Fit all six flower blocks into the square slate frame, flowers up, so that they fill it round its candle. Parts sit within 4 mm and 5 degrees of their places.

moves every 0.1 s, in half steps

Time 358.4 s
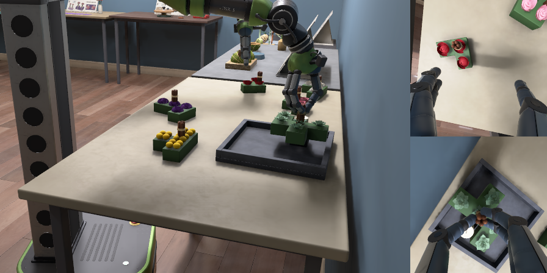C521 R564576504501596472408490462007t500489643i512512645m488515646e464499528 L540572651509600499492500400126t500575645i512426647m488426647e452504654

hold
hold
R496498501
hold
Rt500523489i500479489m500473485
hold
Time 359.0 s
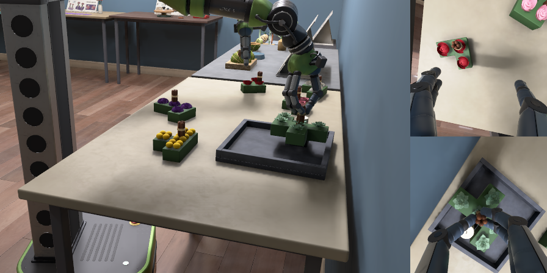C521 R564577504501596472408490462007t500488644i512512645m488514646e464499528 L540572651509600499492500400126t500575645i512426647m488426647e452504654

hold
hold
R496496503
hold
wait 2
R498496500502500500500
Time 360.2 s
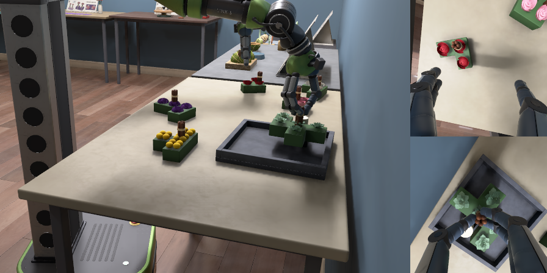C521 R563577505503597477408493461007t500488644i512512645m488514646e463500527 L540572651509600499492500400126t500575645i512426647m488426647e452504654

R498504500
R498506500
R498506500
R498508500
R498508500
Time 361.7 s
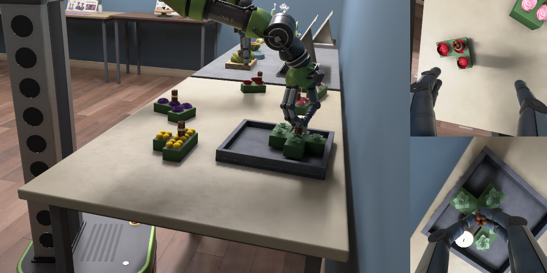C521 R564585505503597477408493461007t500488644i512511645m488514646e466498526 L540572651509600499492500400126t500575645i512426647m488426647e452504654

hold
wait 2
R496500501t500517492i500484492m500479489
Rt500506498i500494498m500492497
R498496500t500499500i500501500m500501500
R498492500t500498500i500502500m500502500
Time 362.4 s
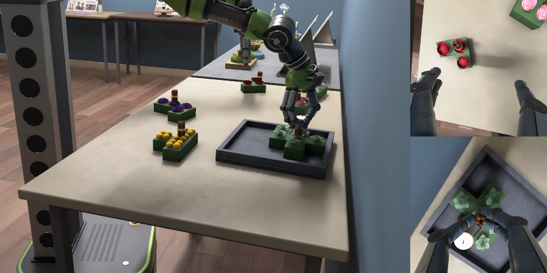C521 R564586505503597477408494461010t500487644i512513646m488515646e467498526 L540572651509600499492500400126t500575645i512426647m488426647e452504654

R498480500t500497500i500503500m500503500
R496466501t500496500i500504500m500503500
R496448503t500486501i500514500m500512500
R492438501t500483501i500518500m500518500
R464436501501490504500i500515501m500513500
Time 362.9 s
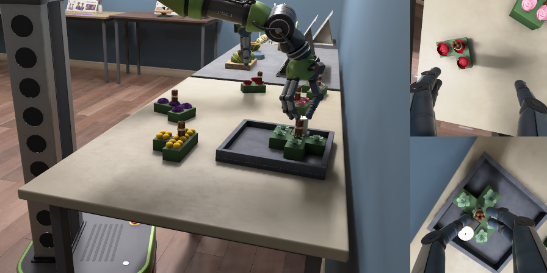C521 R563578505503597477408494461034t500475645i512525646m488526647e463500527 L540572651509600499492500400126t500575645i512426647m488426647e452504654

R429444501501480508500t500492500m500506500
R390460500503468514500
R365474499503460516500i500501500
R351486499503456518500
R347492500504454520500
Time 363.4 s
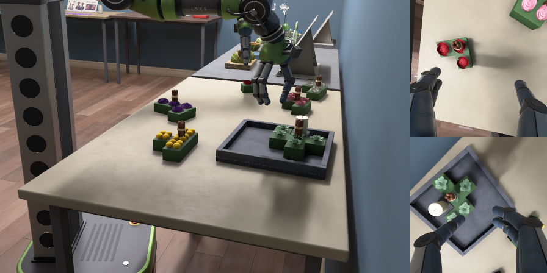C521 R541570504500598478421487441049t500467645i512533647m488533647e443508529 L540572651509600499492500400126t500575645i512426647m488426647e452504654

R348498502502454520500
R348502502500454520500
R350506502498456521500
R352508501498456521500
R362514501497460519500
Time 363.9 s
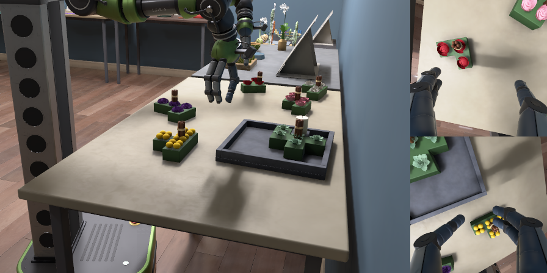C521 R508570504494597477448477418049t500467645i512533647m488533647e422512534 L540572651509600499492500400126t500575645i512426647m488426647e452504654

R374520501497464515500
R398526501496470513500
R423530502496476511500
R451530501
R472526501499492504500
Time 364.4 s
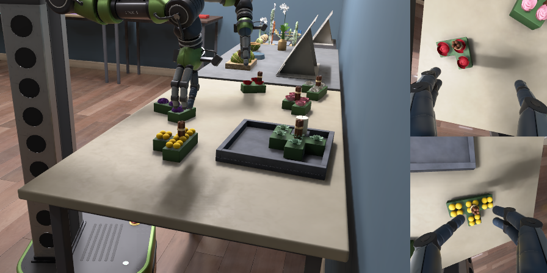C521 R488575504491596472469471410049t500467645i512533647m488533647e409512540 L540572651509600499492500400126t500575645i512426647m488426647e452504654

R486518501
R494508499
hold
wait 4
R500500500
hold
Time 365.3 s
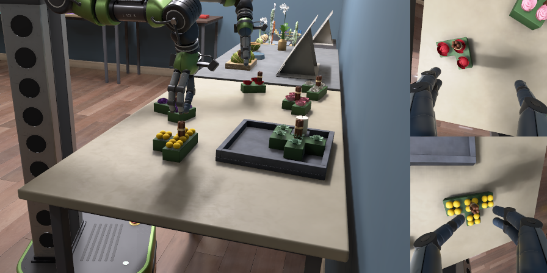C521 R486578504491596472470471409049t500467645i512533647m488533647e408512540 L540572651509600499492500400126t500575645i512426647m488426647e452504654

hold
hold
R500512500t500508500i500491500m500492500
R500526500t500512500i500488500m500488500
R500542500t500512500i500488500m500488500
R498550500t500512500i500488500m500488500
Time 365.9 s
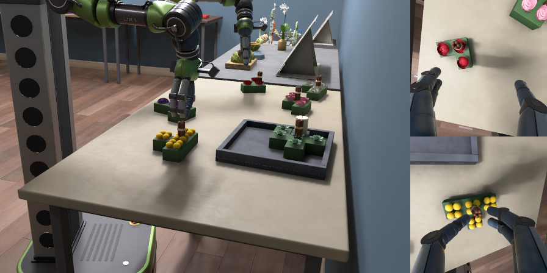C521 R487583504491596472470471409027t500478645i512522647m488522647e409512540 L540572651509600499492500400126t500575645i512426647m488426647e452504654

R498548498t500511500i500488500m500488500
R498538498t500504499i500496499m500497499
R498522500t500512495i500490496m500490496
R498510500t500520490i500485493m500484493
Rt500523488i500482492m500481492
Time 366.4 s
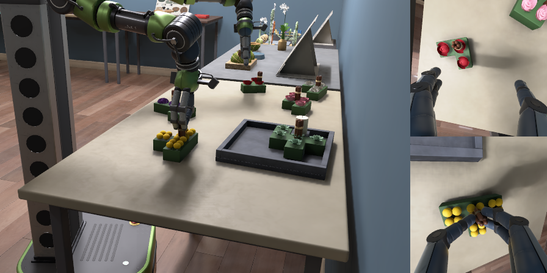C521 R486589504491596472470471409010t500487643i512513645m488515646e410512539 L540572651509600499492500400126t500575645i512426647m488426647e452504654

Rt500522488i500482492m500480491
Rt500522487i500481491m500479490
Rm500478490
R498492500t500522488i500481491
R498482500
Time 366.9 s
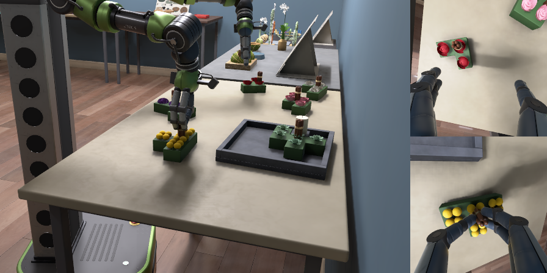C521 R486589504491596472470471409008t500488643i512513645m488515646e410512540 L540572651509600499492500400126t500575645i512426647m488426647e452504654

R498466500
R498454500
R498450500
R498454500
R498468500
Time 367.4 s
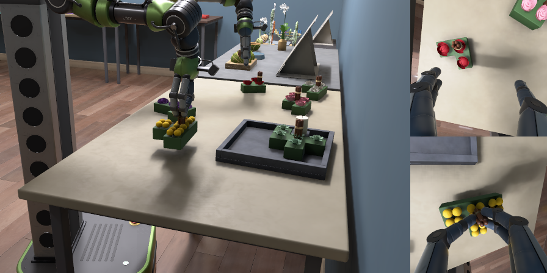C521 R486580504491596472470471409008t500488643i512513645m488515646e408512540 L540572651509600499492500400126t500575645i512426647m488426647e452504654

hold
hold
hold
R504480501500492500500
R509464502500480500500
R515458505498464498500
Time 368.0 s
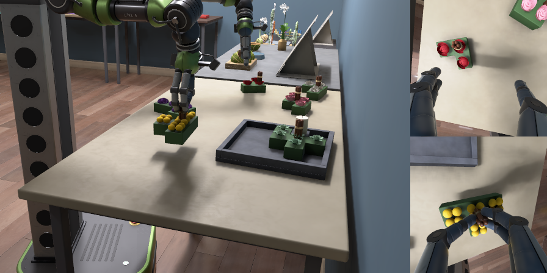C521 R487576504492596472474471408008t500488643i512513645m488515646e409512540 L540572651509600499492500400126t500575645i512426647m488426647e452504654

R520464507497452496500
R524474508497442494500
R526482507495436493500
R526488509492434491500
R526492509492434491500
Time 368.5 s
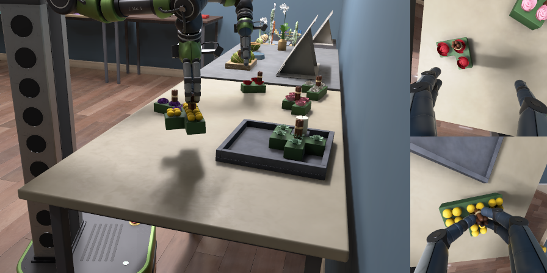C521 R493571506509595469514468406008t500488643i512513645m488515646e410512539 L540572651509600499492500400126t500575645i512426647m488426647e452504654

R526496509492434491500t500521489m500477489
R528498509490434492500
R528498507491434494500
R528498507489434496500
R528498507489434498500
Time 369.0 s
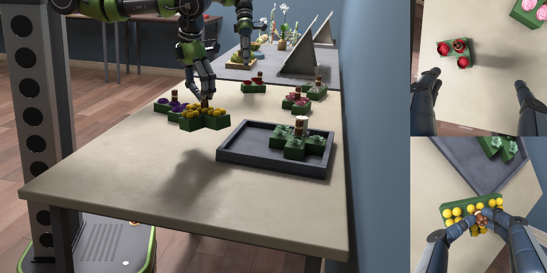C521 R500571508530591473555460427008t500488643i512512645m488514645e411512538 L540572651509600499492500400126t500575645i512426647m488426647e452504654

R528498509490434500500
R528498509492434500500
R530498509490434502500
R530498507490434502500
R530498507491432504500
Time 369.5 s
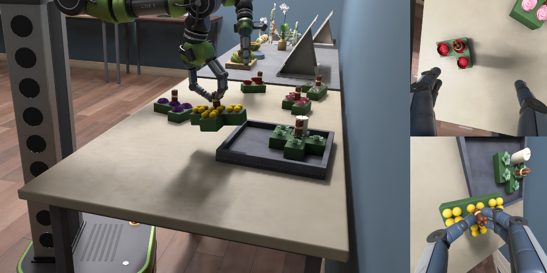C521 R507571510541590484583456465008t500488643i512512645m488514645e416513537 L540572651509600499492500400126t500575645i512426647m488426647e452504654

R530496507491432504500
R530498507491434504500
R530498507490434502500
R530498507491434504500
R530496507491434506500
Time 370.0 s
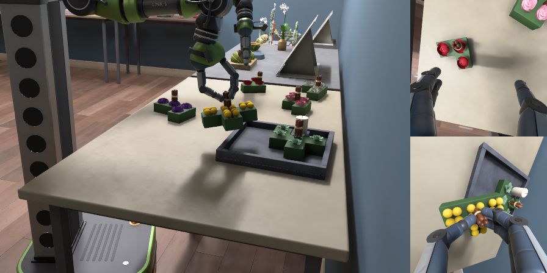C521 R514571512543590500590458514008t500488643i512512645m488514645e422512535 L540572651509600499492500400126t500575645i512426647m488426647e452504654

R532496506491434508500
R532498506494434511500
R532498506496434513500
R532498506496434513500
R532500508498434513500
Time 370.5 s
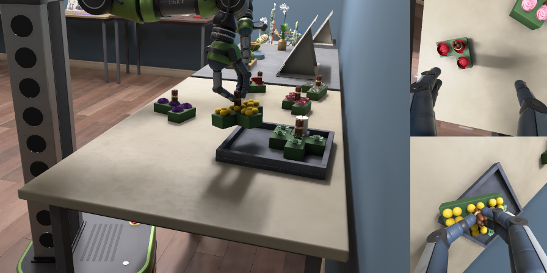C521 R521571513531594515574466558008t500488643i512512645m488514645e432511533 L540572651509600499492500400126t500575645i512426647m488426647e452504654

R530502507498436513500
R528504507500442510500
R523506506499450506500
R519508505501458504500
R513512504500468502500
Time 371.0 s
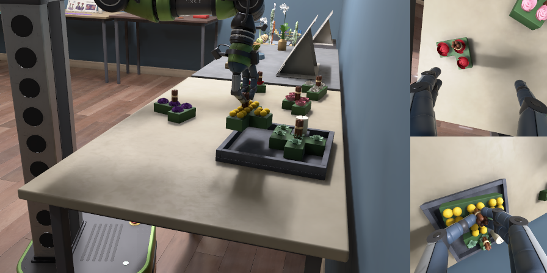C521 R527573515515596525546471584008t500488643i512512645m488514645e442509532 L540572651509600499492500400126t500575645i512426647m488426647e452504654

R509516502500478500500
R504518501
R500516500
R498510500500498498500
Rt500520490m500476488
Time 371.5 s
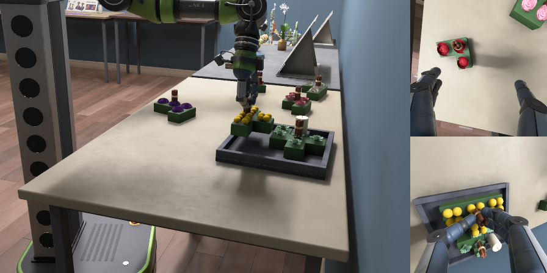C521 R529577515512596526537471588008t500488643i512512645m488514645e443509531 L540572651509600499492500400126t500575645i512426647m488426647e452504654

R498500500
R498498500500500500500
hold
hold
R496500501
R496502501498502500500
